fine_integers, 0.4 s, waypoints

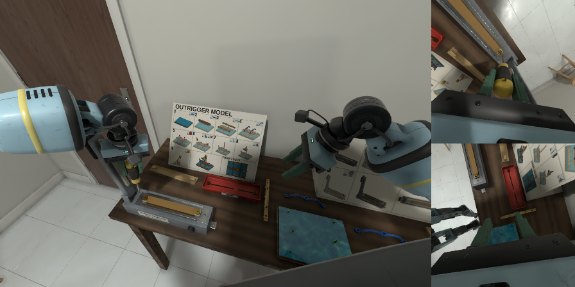R 391 -275 271, 22 41 -88, 88 -47 1, 50. L 500 173 228, 6 14 -99, -21 97 12, 33. Base. Head -10 41. Camera 108 -15 642, 74 -14 -66, -18 -98 0
39093,-27534,27141,-24275,-14658,-6059,5022,49992,17314,22835,-3092,30417,2020,3264,0,0,0,-1818,7153

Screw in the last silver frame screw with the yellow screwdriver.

39095,-27533,27098,-24274,-14654,-6048,6022,49746,17567,22874,-15568,25722,1330,0,-3,15,0,-1827,7142
